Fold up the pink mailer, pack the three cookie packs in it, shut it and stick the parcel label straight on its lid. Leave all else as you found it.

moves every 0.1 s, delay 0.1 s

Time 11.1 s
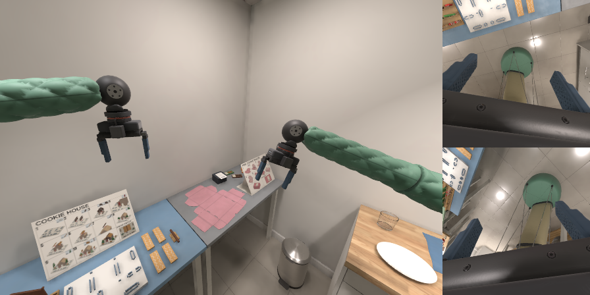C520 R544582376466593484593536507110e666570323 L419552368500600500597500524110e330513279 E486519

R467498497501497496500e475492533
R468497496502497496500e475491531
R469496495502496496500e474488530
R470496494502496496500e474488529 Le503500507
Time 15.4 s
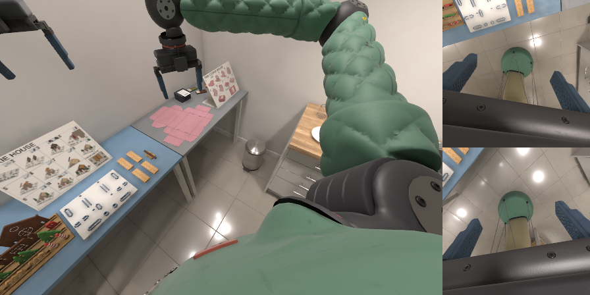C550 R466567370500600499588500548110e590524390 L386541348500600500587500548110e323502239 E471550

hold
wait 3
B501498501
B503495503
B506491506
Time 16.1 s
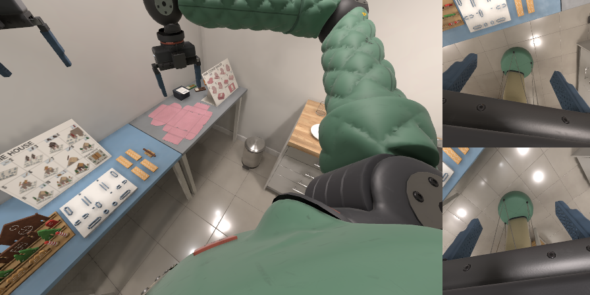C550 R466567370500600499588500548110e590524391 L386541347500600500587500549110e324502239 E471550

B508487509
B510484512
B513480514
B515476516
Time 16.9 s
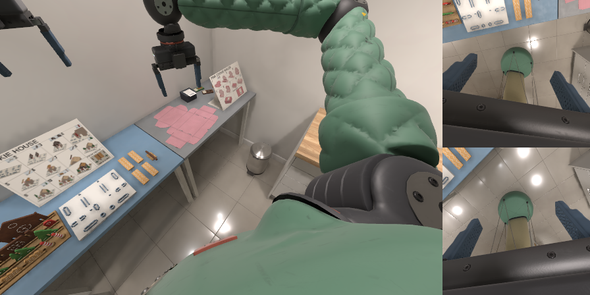C550 R466567370500600499588500548110e589524393 L386541348500600500587500549110e324502239 E471550

B526461527
B527459529
B528457530
B530454532
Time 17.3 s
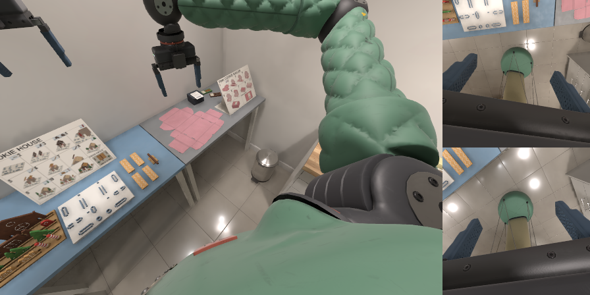C550 R466567370500600499588500548110e589524393 L386541348500600500587500549110e325502239 E471550

B531453533
B531453533
B533451534
B534450536
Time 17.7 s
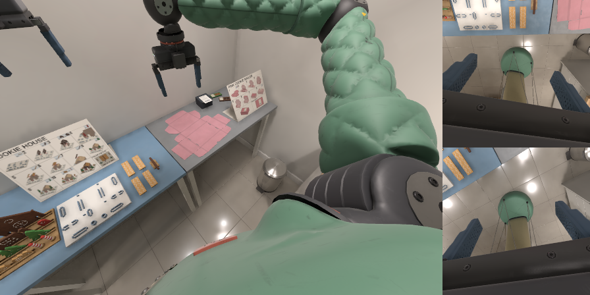C550 R466567370500600499588500548110e589524394 L386541348500600500587500549110e325502239 E471550

B533451535
B533450535
B533450535
B533451534
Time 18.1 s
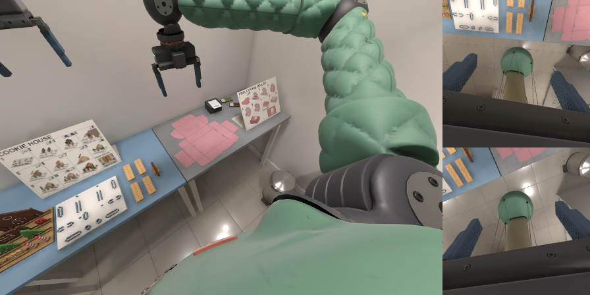C550 R466567370500600499588500548110e589524393 L386541348500600500587500549110e325502238 E471550

B533451534
B532452534
B531453533
B529455531
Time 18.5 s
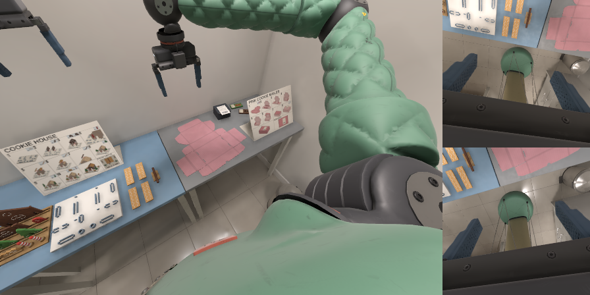C550 R466567370500600499588500548110e589524393 L386541348500600500587500549110e324502239 E471550

B528457530
B527460529
B526462527
B523465524
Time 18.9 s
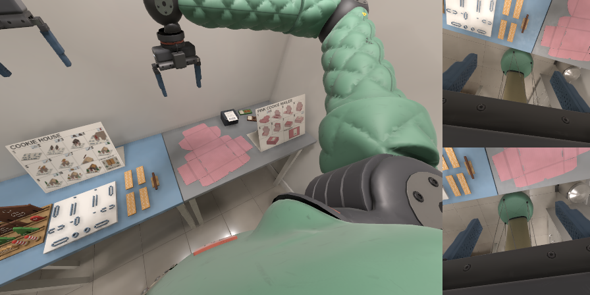C551 R466567370500600499588501548110e589524392 L386541347500600500587500549110e324502238 E471550

B521467523
B518471520
B517474518
B515478516
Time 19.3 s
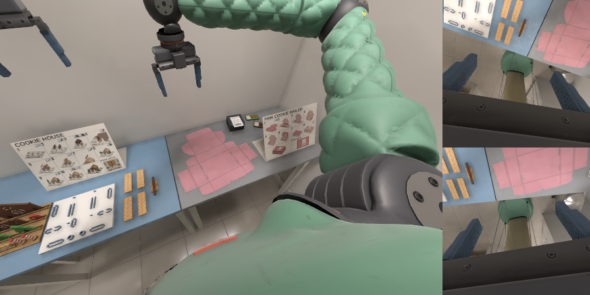C551 R466567369500600499588500548110e589524391 L386541347500600500587500549110e324502237 E471550

B512481514
B509485510
B507489507
B505492505
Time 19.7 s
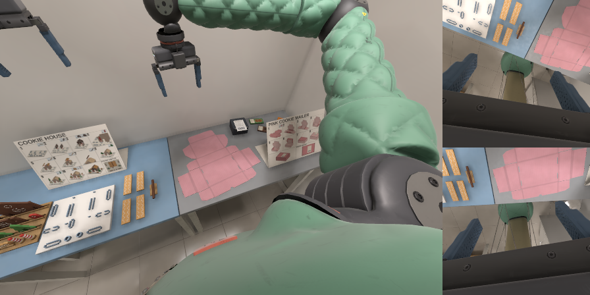C551 R466567369500600499588500548110e589524390 L386541347500600500587500549110e323502237 E471550

hold
hold
hold
hold
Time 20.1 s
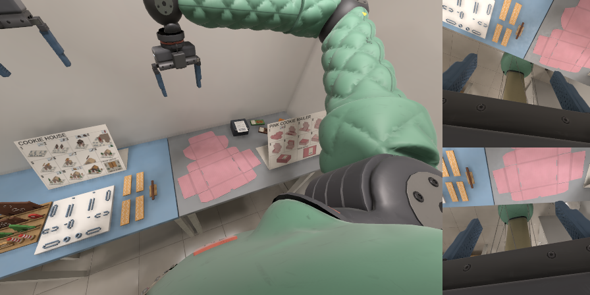C550 R466567369500600499588500548110e590524389 L386541347500600500587500549110e323502238 E471550

hold
hold
hold
hold
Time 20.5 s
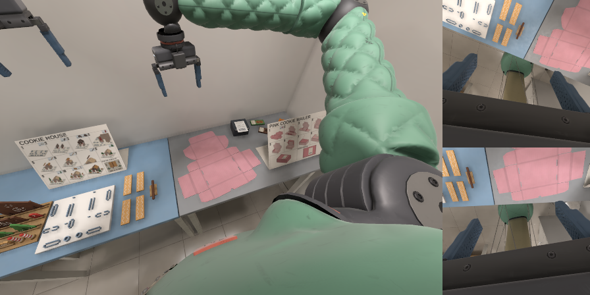C550 R466567370500600499588500548110e590524390 L386541348500600500587500549110e324502238 E471550

hold
hold
R509520500 L515516497500506500496
R517542502 L529535496500511501492
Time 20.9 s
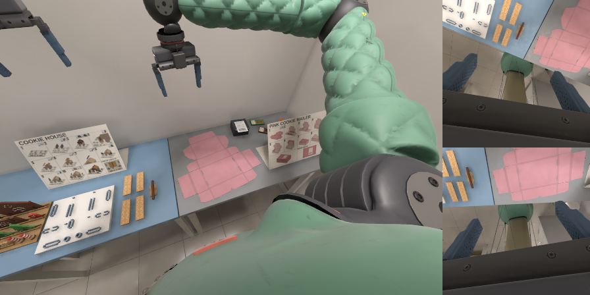C550 R466568370500600499588500548110e591526390 L386541347500600500588500548110e323503239 E471550

R521551504 L536543497500513501500e502515524
R521550505500501500500 L537541498501513501496e503514524
R521550504e518524496 L536541497501514500500e504515526
R520549503e517523496 L535540496500514500496
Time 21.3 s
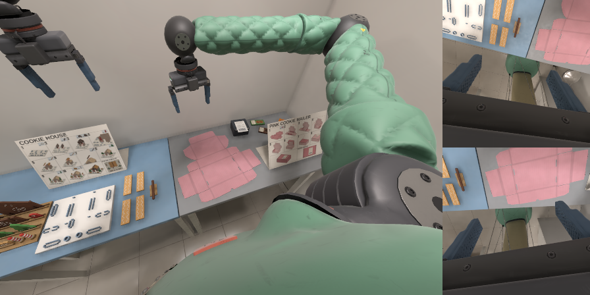C550 R474590372500600499588500547110e600537388 L401560346498600500596501530098e324508248 E471550

R519548502e516526496 L534540495500513500500
R519548502501501500500e516524495 L533541495501513500496
R519550502 L533541495501513500500
R519550502 L533542495500513501495e510521534
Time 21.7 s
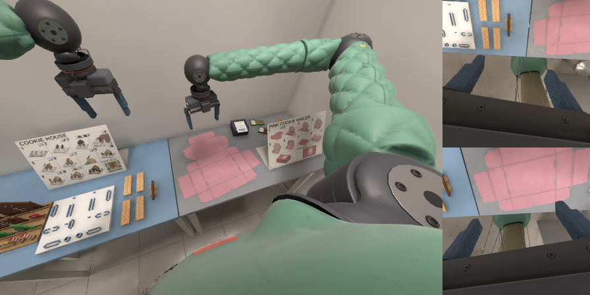C550 R483611374500600500588500547110e609546385 L416578345498600501600502510090e326514259 E471550

R518548503 L534539497500513501500e511518536
R519550503 L535542496501514500496e513520535
R519550502 L534543496501514500500
R519548502500501501500 L533541495500513500496
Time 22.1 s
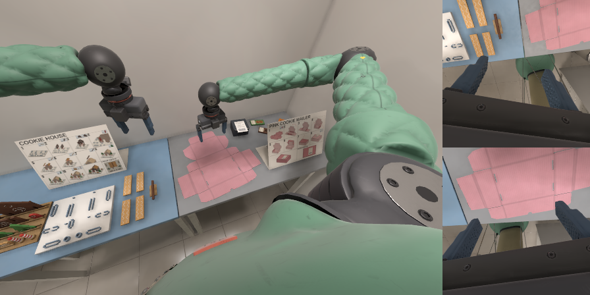C550 R491635375500600500588500547110e615556381 L430597344497600502599503489081e332522273 E471550

R519549502 L533540495500513500500
R518548503501501500500 L533540495501513501496e519522534
R518548503 L533540496501513501500
R519549502e503517496 L533541496501513500496
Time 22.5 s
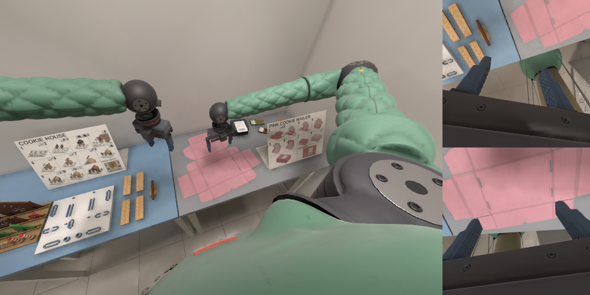C550 R499656377500600500589500546110e620564378 L445615343496600503595505470073e340531287 E471550

R519550503e502515497 L534542496500513500500
R519550503e500517497 L534541495500514500496
R519550503500501500500e501518497 L535542495501514500500
R517544502e498517498 L533540496501513500496
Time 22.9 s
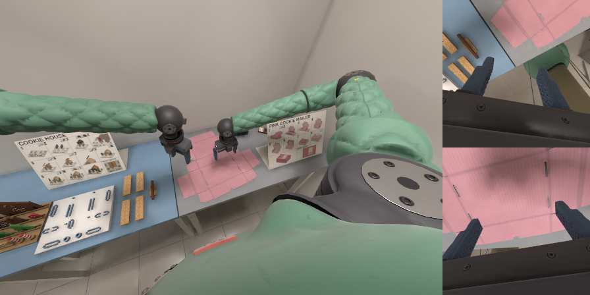C551 R507679379500600500589500545110e622571375 L460634342496600503587505451065e350542301 E471550

R511527500e497510500 L533540496501513501500
L534541495501513501495
L534541495500513500500
L534541495500513500496e533531523
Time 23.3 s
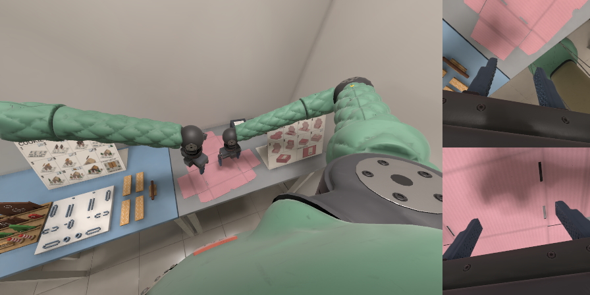C551 R511689379500600500589500545110e621573375 L474653340496600505576506435056e363555312 E471550

R499498499 L533540496501514500500e536528522
L534541496501514500496e536529520
L534542496501513501500e539531519
L535541496501513501496e539530517
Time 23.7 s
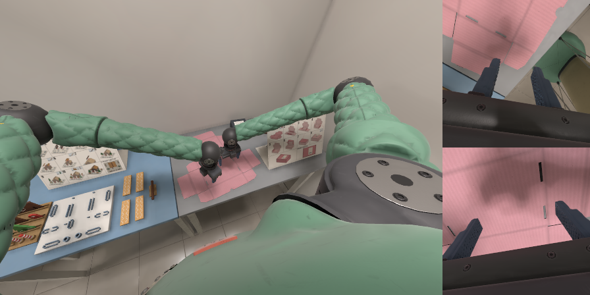C551 R511689380500600500589500545110e621573375 L489671339496600506561507421048e379567322 E471550

L534541496501514500500e539530514
L531537496500513500500
L519522497500507500500
L507507498
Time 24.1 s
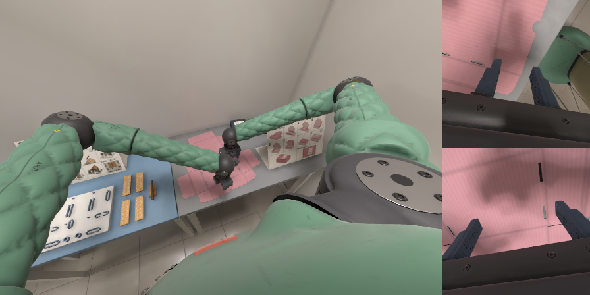C551 R511689379500600500589500545110e621573375 L503688338496600506545507411044e393577326 E471550

hold
hold
hold
hold
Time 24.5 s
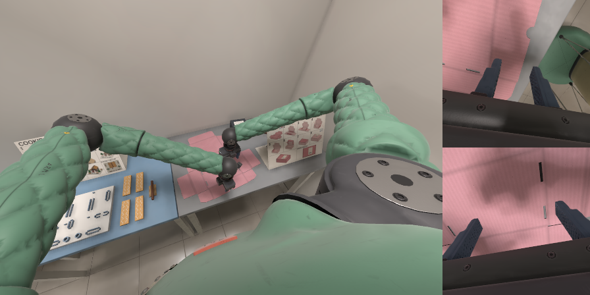C551 R510689379500600500589500545110e621573375 L503689338496600507545508411044e393577326 E471550

L500498498
hold
hold
L499498498
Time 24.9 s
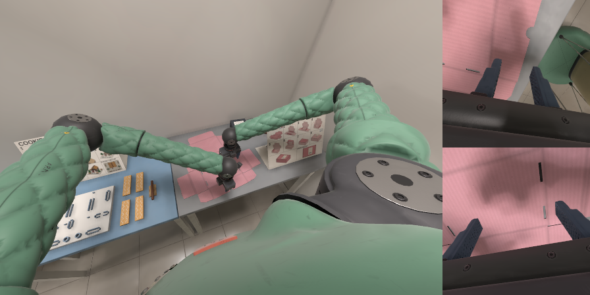C551 R511689379500600500589500545110e621573375 L503689338496600507545508411044e393577326 E471550

hold
hold
R500513498 L500513498
R500528498 L500528498500501500500
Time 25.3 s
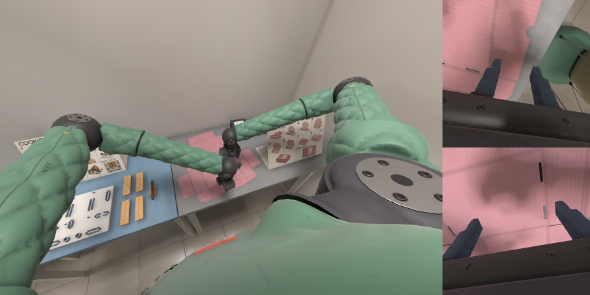C551 R511689380500600500589500545110e620574375 L503689338496600507545508411044e393579326 E471550

R500535497 L499536499
R499532498 L499533499e508520498
R500524497 L499525498
R500513498e491505504 L500513498501500500500
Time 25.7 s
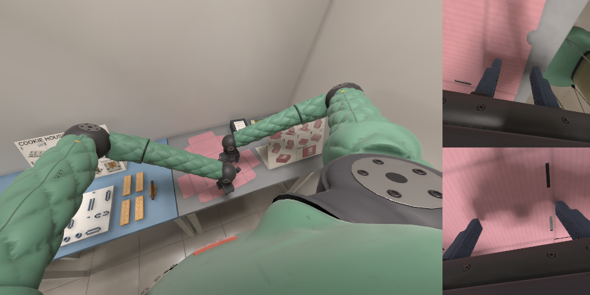C551 R511704379500600499589500545110e616581376 L503703338496600506544507411044e396587325 E471550

R500507498e493503503 L500507499
R499505498e494505502 L500504498
R500506498e496506501 L499503499
Re494505502 L499503499
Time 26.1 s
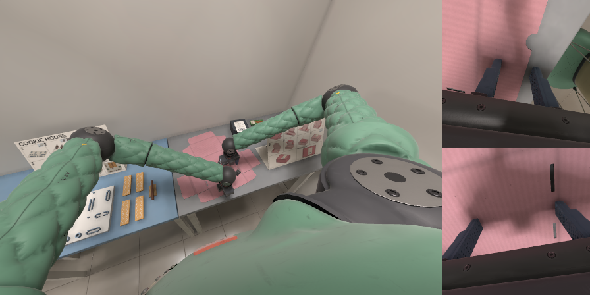C550 R510706380500600500589500545109e615581377 L503706339497600507544508411043e396589325 E471550

hold
hold
R500511498 L499500499
R500515498 L499499500
